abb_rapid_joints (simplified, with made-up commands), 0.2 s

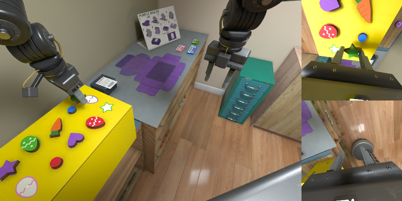R joints 142 48 -130 120 -75 28 28, 437 -364 349, 0 0 -100, -81 -59 0, 50. L joints 117 19 -106 102 -69 18 124, 537 102 315, 11 -13 -99, 78 63 0, 45. Torso joints 758. Base. Head -18 47. Camera 127 -25 674, 65 -21 -73, -31 -95 0
T_ROB_R: MoveAbsJ [141.5,47.7,-130.3,119.9,-75.2,28.5,27.9], v10, fine, tool0;
T_ROB_R: g_MoveTo 50.0;
T_ROB_L: MoveAbsJ [117.2,18.8,-106.4,101.8,-68.8,18.1,124.0], v10, fine, tool0;
T_ROB_L: g_MoveTo 45.3;
Set_torso [758.2];
Set_base [0.0,0.0,0.0];
Set_head [-18.1,46.8];

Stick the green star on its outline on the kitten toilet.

T_ROB_R: MoveAbsJ [141.4,47.7,-130.3,120.0,-75.0,28.3,28.0], v10, fine, tool0;
T_ROB_L: MoveAbsJ [116.2,11.1,-104.2,99.6,-67.8,18.1,126.8], v400, fine, tool0;
T_ROB_L: g_MoveTo 39.5;
Set_torso [759.5];
